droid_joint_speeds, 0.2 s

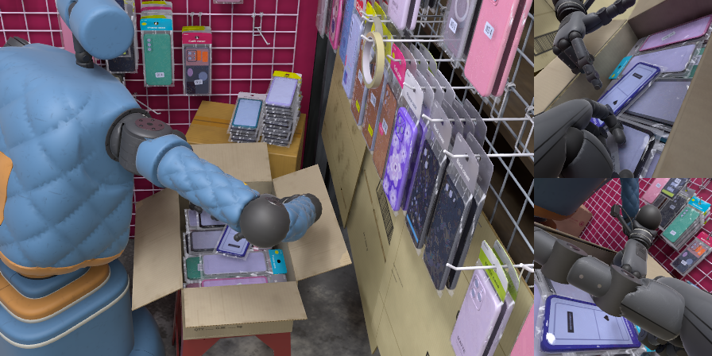R joints 98 91 -110 113 -38 48 80, 418 -336 602, 4 28 -96, 10 95 28, 44, tips 125 10 37, 29 101 125, 6 41 65, -13 37 59. L joints 62 2 -81 105 28 -68 22, 398 -177 556, 1 -4 -100, -32 95 -4, 18, tips 17 -23 108, 26 -70 109, 6 -44 75, -13 -40 67. Torso joints 93. Camera -500 -1155 1684, 61 52 -60, 68 -73 6

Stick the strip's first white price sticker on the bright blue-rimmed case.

[0.00, 0.00, 0.00, 0.00, 0.00, 0.00, 0.00, 0.54, 0.000, 0.000, 0.000, 0.000, 0.000, 0.000, 0.000, 0.000, 0.000, 0.000, 0.000, 0.000, 0.07, -0.06, 0.06, 0.00, 0.08, -0.18, 0.05, 0.87, 0.000, -0.013, -0.004, -0.002, 0.008, -0.003, 0.000, 0.000, -0.008, 0.000, 0.000, 0.000, 0.000]
